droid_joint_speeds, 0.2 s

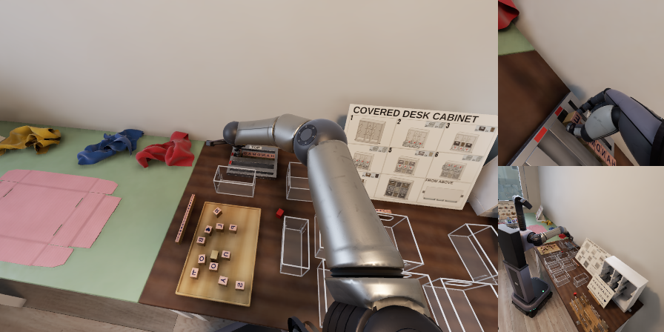R joints 104 20 39 63 81 43 -95, 675 -186 42, 3 -1 -100, 88 -47 3, 9, tips 13 24 105, 13 54 105, 5 37 53, -8 36 47. Torso joints 701. Base. Head -20 49. Camera 125 -28 611, 62 -22 -76, -34 -94 0

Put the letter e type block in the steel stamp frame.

[-0.02, 0.02, -0.03, 0.03, -0.05, -0.04, 0.06, 1.00, 0.000, 0.000, 0.000, 0.000, 0.000, 0.000, 0.000, 0.000, 0.000, 0.000, 0.000, 0.000, 0.000, 0.000, 0.000, 0.00, 0.00, 0.00]
